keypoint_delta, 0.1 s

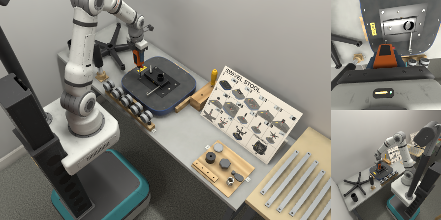R -138 1062 1185, 0 100 0, 69 0 -72, 42. Base. Camera 1965, 0 79 62, 100 0 0

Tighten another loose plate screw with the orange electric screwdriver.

R500508499507500494493500508 B500500500
